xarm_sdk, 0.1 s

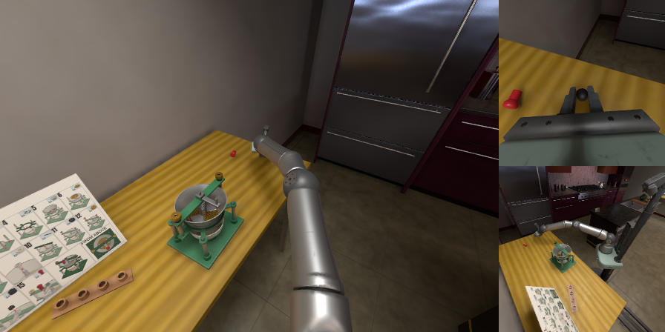R 904 -195 57, 69 -29 -67, -39 -92 0, 21. Base. Camera 16 127 703, 75 -21 -62, -26 -96 0
arm.set_servo_cartesian([904.1, -195.0, 56.8, 180.0, -48.1, -22.8])
arm.set_gripper_position(164)
base.move(0.0, 0.0, 0.0)

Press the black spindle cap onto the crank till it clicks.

arm.set_servo_cartesian([885.1, -177.4, 94.8, 180.0, -48.1, -22.3])
arm.set_gripper_position(0)
